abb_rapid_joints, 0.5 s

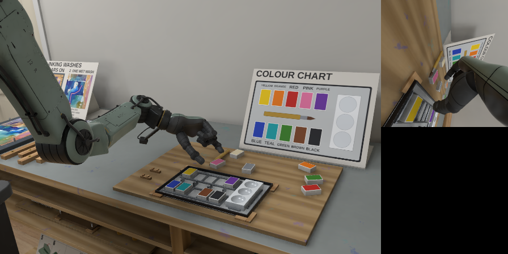R joints 7 16 75 -60 -73 14, 585 -274 888, -41 -68 -61, 85 -52 1, 48, tips 19 10 149, 20 102 150, 8 52 89, -13 49 79. Torso joints 738. Camera -428 -471 1348, 91 23 -33, 21 -97 -8
MoveAbsJ [7.4,16.2,74.9,-59.6,-73.3,14.3], vmax, fine, tool0;
g_MoveTo 48.3;
Set_thumb [19.3,9.7,148.9];
Set_index [19.6,102.0,149.8];
Set_middle [8.2,52.2,89.0];
Set_ring [-13.3,48.8,79.4];
Set_torso [737.8];

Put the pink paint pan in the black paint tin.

MoveAbsJ [9.0,23.1,61.7,-62.2,-70.7,20.5], vmax, fine, tool0;
g_MoveTo 48.7;
Set_thumb [19.4,10.3,148.9];
Set_index [19.6,102.2,149.8];
Set_middle [8.2,52.2,89.6];
Set_ring [-13.3,49.0,79.2];
